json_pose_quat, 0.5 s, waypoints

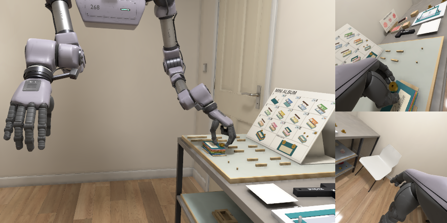R 606 -172 991, 0 0 -100, 100 0 0, 96, tips 15 -12 123, 26 105 124, 5 106 125, -16 106 122, -40 102 103. L 269 441 866, 0 -2 -100, -56 -83 2, 31, tips 15 -24 124, 23 -70 125, 5 -70 125, -11 -40 66, -27 -38 59. Base. Camera 1258 -31 1154, -96 23 -15, 23 97 3
{"right": {"position": [0.606, -0.172, 0.991], "rotation": [0.000, 0.707, 0.707, 0.000], "gripper": 0.096, "thumb": [0.015, -0.012, 0.123], "index": [0.026, 0.105, 0.124], "middle": [0.005, 0.106, 0.125], "ring": [-0.016, 0.106, 0.122], "little": [-0.040, 0.102, 0.103]}, "left": {"position": [0.269, 0.441, 0.866], "rotation": [0.008, 0.956, -0.294, 0.002], "gripper": 0.031, "thumb": [0.015, -0.024, 0.124], "index": [0.023, -0.070, 0.125], "middle": [0.005, -0.070, 0.125], "ring": [-0.011, -0.040, 0.066], "little": [-0.027, -0.038, 0.059]}, "base": [0.000, 0.000, 0.000]}

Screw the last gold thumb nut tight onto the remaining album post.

{"right": {"position": [0.607, -0.172, 0.991]}, "left": {"position": [0.271, 0.442, 0.866], "rotation": [0.003, 0.957, 0.291, -0.002], "thumb": [0.015, -0.023, 0.124], "index": [0.022, -0.069, 0.125], "middle": [0.005, -0.069, 0.125]}}
